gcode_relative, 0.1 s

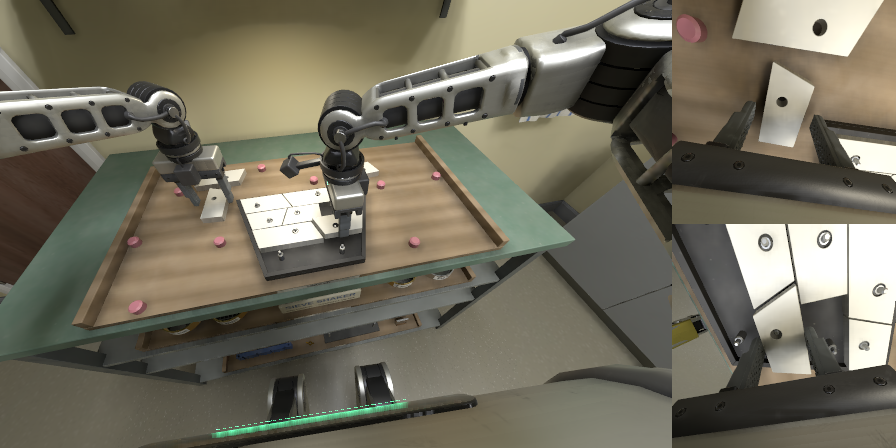R 410 -55 859, 0 0 -100, 100 9 0, 48. L 526 232 844, 0 0 -100, 2 -100 0, 66. Base. Head -7 51. Camera 116 -9 1215, 62 -8 -78, -12 -99 0

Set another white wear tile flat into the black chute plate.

T1 G91 G1 X0.1 Y0.0 Z-3.1 A0.0 B0.0 C0.0 S38.4
T2 G91 G1 X0.0 Y0.2 Z-1.7
